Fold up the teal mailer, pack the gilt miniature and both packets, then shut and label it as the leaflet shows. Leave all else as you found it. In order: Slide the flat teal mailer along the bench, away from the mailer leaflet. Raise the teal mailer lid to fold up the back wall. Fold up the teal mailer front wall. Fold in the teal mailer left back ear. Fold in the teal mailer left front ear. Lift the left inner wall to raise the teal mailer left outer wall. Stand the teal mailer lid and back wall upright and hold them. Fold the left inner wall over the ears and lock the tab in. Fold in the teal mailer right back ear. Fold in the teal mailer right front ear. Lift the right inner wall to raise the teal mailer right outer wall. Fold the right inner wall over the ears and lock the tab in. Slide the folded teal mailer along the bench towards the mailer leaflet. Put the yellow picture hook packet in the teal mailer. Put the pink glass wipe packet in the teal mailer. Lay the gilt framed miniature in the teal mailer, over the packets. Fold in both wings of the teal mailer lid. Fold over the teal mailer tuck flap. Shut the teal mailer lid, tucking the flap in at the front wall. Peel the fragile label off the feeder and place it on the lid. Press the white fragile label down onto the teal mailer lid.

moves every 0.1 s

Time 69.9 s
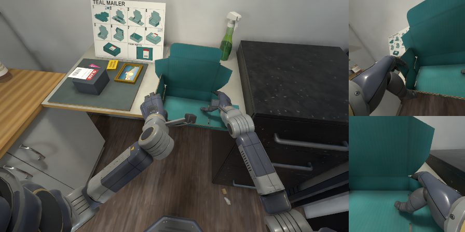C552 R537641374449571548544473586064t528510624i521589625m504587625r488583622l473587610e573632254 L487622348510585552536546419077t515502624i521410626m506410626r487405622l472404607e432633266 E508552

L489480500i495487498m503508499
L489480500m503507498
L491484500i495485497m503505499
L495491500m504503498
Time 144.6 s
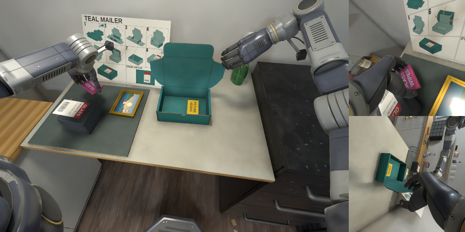C552 R552592382458570557429514431040t515520624i521575625m504575625r487575622l473576609e588567300 L416620379500600501574501432073t516498625i521410625m504410625r487410622l473411609e393557294 E508552

L552499487500515500500e508500509
L552499487500515500500e510501511
L552500487500514500500t499468498e512501513
L552500487500514500500e514499514
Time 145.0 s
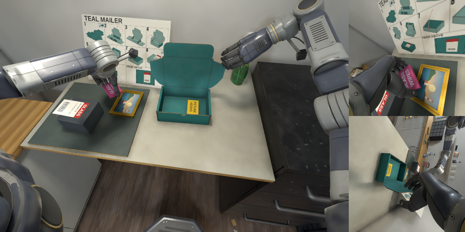C552 R552593382458570557430514430040t515520624i521575625m504575625r487575622l473576609e588567300 L438620374499600501557501418073t516498625i521410625m504410625r487410622l473411609e396557298 E508552

L552500487500514500500e516500515
L552499488500514500500e518501516
L553498490500515500500e520502517
L553499491500517500500e522502517
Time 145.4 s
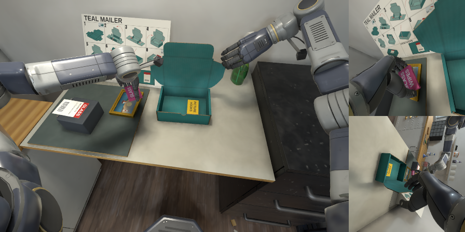C552 R552592382458570557429514431040t515520624i521575625m504575625r487575622l473576609e588567300 L461620370499600501537502407073t515499625i521411625m504410625r487410622l473411609e404556305 E508552

L553499494500518499500e525501517
L552498496499518499500
L552498497499518500500
L552500498500518500500e528504515
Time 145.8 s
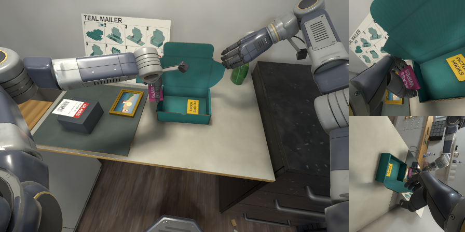C552 R552592382458570557429514431040t515520624i521575625m504575625r487575622l473576609e588567300 L485619369499600500511500401073t515499625i521411625m504410625r487410622l473411609e414557312 E508552

L548508501500516499500e530506514
L540515504500513499500
L523511503
L506504501500502500500
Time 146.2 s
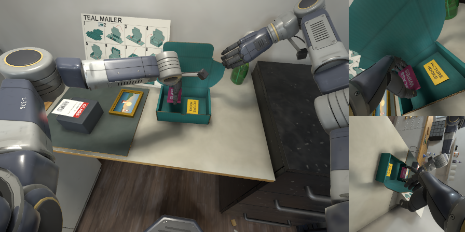C552 R552592382458570557429514431040t515520624i521575625m504575625r487575622l473576609e587567300 L501623370500600500492500400073t515499625i521411625m504410625r487410622l473411609e425560317 E508552

hold
hold
hold
L500499499
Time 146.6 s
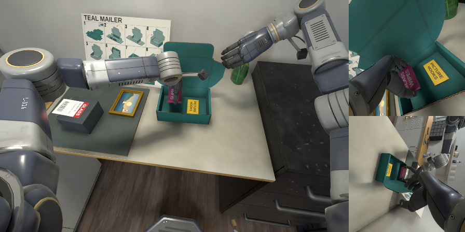C552 R552592382458570557429514431040t515520624i521575625m504575625r487575622l473576609e588567300 L501624370500600500492500400073t515499625i521411625m504410625r487410622l473411609e425560317 E508552

L500506500
L500519500
L499530500
L499532500e503518500
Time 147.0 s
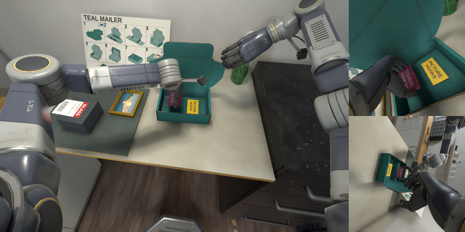C552 R552592382458570557429514431040t515520624i521575625m504575625r487575622l473576609e588567300 L501631371500600500492500400073t515499625i521411625m504410625r487410622l473411609e426565317 E508552

L500526499e503511500
L500517498
L500511498
L500507499
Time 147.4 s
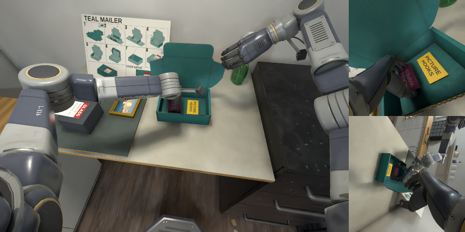C552 R552592382458570557429514431040t515520624i521575625m504575625r487575622l473576609e588567300 L501641370500600500492500400073t515499625i521411625m504410625r487410622l473411609e427569317 E508552

L499506499
hold
hold
hold
Lt501468498i499518500r500506500
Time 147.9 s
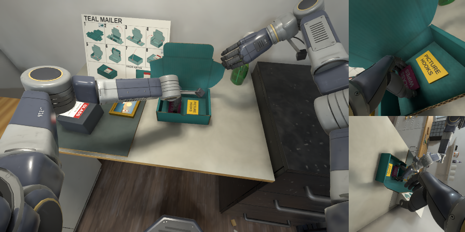C552 R552592382458570557429514431040t515520624i521575625m504575625r487575622l473576609e588567300 L501642371500600500492500400073t515499625i521411625m504410625r487410622l473411609e427571317 E508552

hold
L499499499
hold
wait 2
Lt500484500i500509500m500504500r500503500
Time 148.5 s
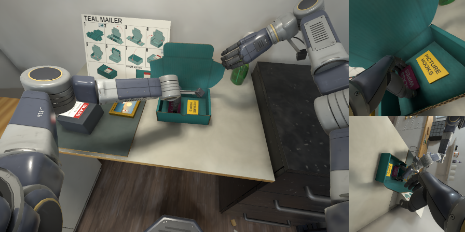C552 R552592382458570557429514431040t515520624i521575625m504575625r487575622l473576609e588567300 L501642371500600500492500400073t515499625i521411626m504410625r487410622l473411609e427570317 E508552

Lt499500500i500501500m500501500r500500501
Lt500501500i500498500m500498500r500498500l500499500
Lt500502500i500497500m500497500r500497500l500497499
Lt500502500i500496500m500496500r500496500l500496499
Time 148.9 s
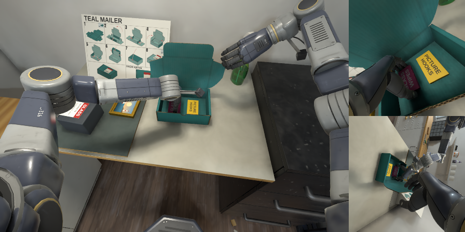C552 R552592382458570557429514431040t515520624i521575625m504575625r487575622l473576609e588567300 L501642371500600500492500400080t515502624i521408626m504408625r487408622l473410609e427570317 E508552

Lt500505500i500494500m500492500r500492500l500492497
Li500494500l500492497
L499500499t500502500l500493497
hold
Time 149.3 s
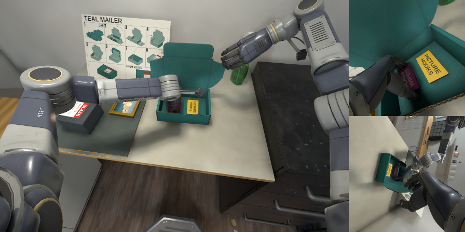C552 R552592382458570557429514431040t515520624i521575625m504575625r487575622l473576609e588567300 L501642371500600500492500400091t515506624i521401626m504401625r487401622l473402606e427571317 E508552

hold
Lm501500500r501500500
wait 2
L498476497
L495453494500501500500t500504499i500495499m500495500r500495500l499497498e488474498
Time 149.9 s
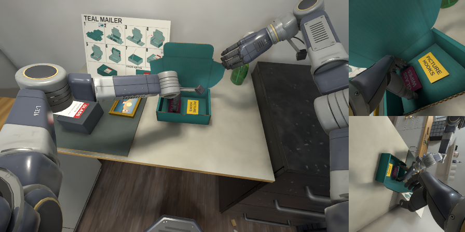C552 R552592382458570557429514431040t515520624i521575625m504575625r487575622l473576609e588567300 L501639370500600500492500400090t515506624i521401626m505401625r488401622l473401605e426569317 E508552

L487447491500505500500t500512496i500487495m500487497r500487496l500493496e478470494
L477455490500510500500t500516493i500486493m499483493r500485494l500488492e468475486
L463472491501518500500t498514493i500488493e453487476
L452489491501525500500i500492495m500492496r500492495l500493495e445496466
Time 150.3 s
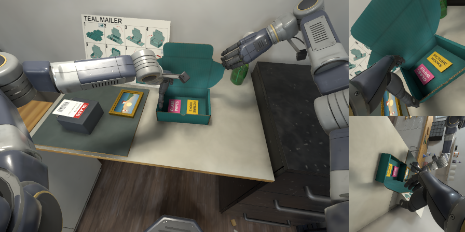C552 R552593382458570557429514430040t515520624i521575625m504575625r487575622l473576609e588568300 L488620366500600501471501404096t514522618i521386619m504384619r488385616l473392599e411559311 E508552

L453498494500528499500t500504497e451500464
L458501497499528499500l500496497e464502469
Re498496501 L464499502500527500500r500499500l499496497e475507476
L468500504501526500500t501500500l499496497
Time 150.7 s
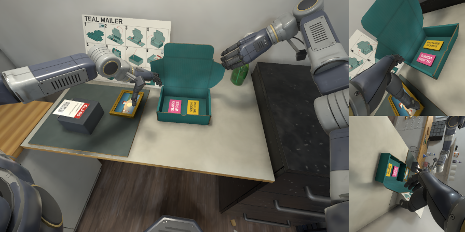C552 R552593382458570557430514430040t515520624i521575625m504575625r487575622l473576609e588567300 L471620366501600501435501424096t515524616i521383617m504381618r488381614l472387596e394559297 E508552

L470501504500527500500l499497497
L471499506500530500500
L472499507500532500500
L473500508500533500500
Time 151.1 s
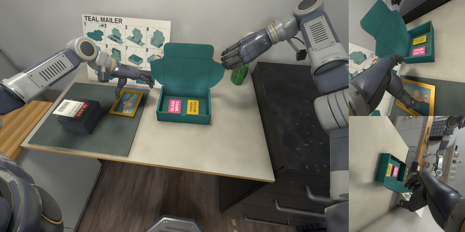C552 R552593382458570557429514431040t515520624i521575625m504575625r487575622l473576609e588567300 L458620369502600500409502460096t515524616i521383617m504381618r488381614l472387596e392570293 E508552

L475501508500533500500e519507520
L476502509500532500500e525500526
L478507509501530500500e529500527
L483522506501524500500e529506524
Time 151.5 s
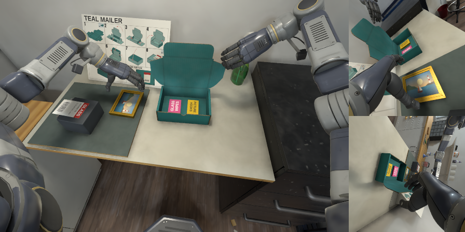C552 R552592382458570557429514431040t515520624i521575625m504575625r487575622l473576609e588567300 L448623373503600500400503505096t515524616i521383617m504381618r488381615l472387596e401572302 E508552

L488529503500517500500e527508520
L494519501500509500500
hold
hold
